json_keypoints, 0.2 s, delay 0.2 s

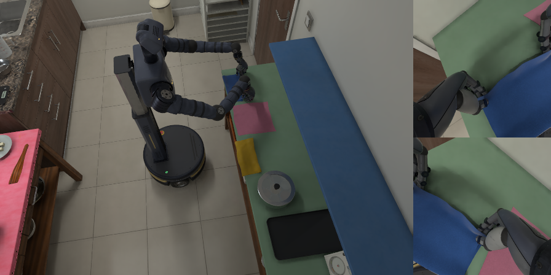R 599 15 805, -37 13 -92, 93 6 -37, 5, tips 15 38 124, 21 57 127, 4 59 125, -13 58 122, -29 62 110. L 612 222 805, -38 -10 -92, -92 14 37, 6, tips 15 -37 124, 21 -56 127, 4 -59 125, -13 -58 122, -29 -61 110. Base. Camera 192 -1178 2378, 5 50 -86, 98 -19 -6
{"right": {"points": [643.3, -0.8, 914.8, 586.9, 14.3, 809.2, 610.2, 15.9, 800.0], "thumb": [14.9, 37.9, 124.4], "index": [21.5, 57.1, 126.8], "middle": [4.2, 59.1, 125.4], "ring": [-12.7, 58.2, 122.1], "little": [-29.0, 61.9, 110.3]}, "left": {"points": [657.6, 234.0, 914.9, 599.7, 223.4, 809.5, 623.4, 219.9, 800.0], "thumb": [15.1, -36.5, 124.0], "index": [21.5, -55.6, 126.7], "middle": [4.1, -59.0, 125.3], "ring": [-12.8, -58.0, 122.2], "little": [-29.1, -61.2, 110.1]}, "base": [0.0, 0.0, 0.000]}

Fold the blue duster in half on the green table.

{"right": {"points": [644.9, -0.5, 916.2, 577.9, 13.8, 814.8, 622.4, 16.9, 797.1], "thumb": [15.2, 25.1, 124.5], "index": [21.0, 68.9, 125.1], "middle": [4.2, 68.6, 125.4], "ring": [-12.6, 68.5, 122.0], "little": [-27.5, 70.5, 109.3]}, "left": {"points": [659.1, 233.8, 916.2, 591.2, 224.8, 814.8, 635.2, 218.2, 797.2], "thumb": [14.9, -24.9, 124.1], "index": [21.3, -68.6, 125.1], "middle": [4.0, -67.4, 125.1], "ring": [-12.8, -68.3, 121.1], "little": [-28.2, -69.5, 109.5]}}
